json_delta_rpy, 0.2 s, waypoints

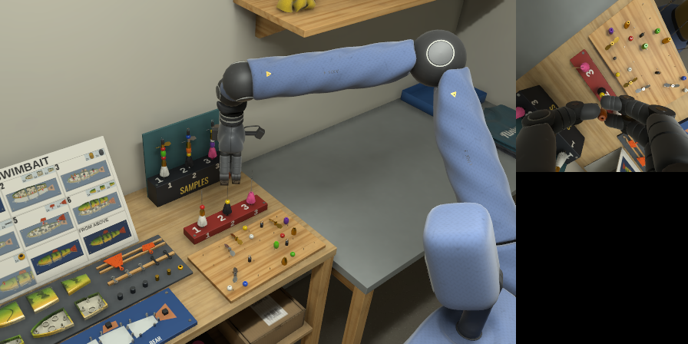R 791 8 1040, 0 0 -100, -83 56 0, 2, tips 0 -14 158, 15 7 158, -15 14 160. Base. Camera -211 671 1937, 65 -49 -59, -57 -82 5

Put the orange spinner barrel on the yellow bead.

{"arm": {"position": {"x": -0.7, "y": 0.1, "z": -5.3}, "grip": 0.00, "thumb": {"thumb_x": 0.0, "thumb_y": 3.7, "thumb_z": -2.0}, "index": {"index_x": 0.0, "index_y": 0.7, "index_z": 0.5}, "middle": {"middle_x": 0.0, "middle_y": -5.7, "middle_z": -2.4}}, "base": {"forward": -0.1, "left": 0.1, "turn_left": 0.0}}
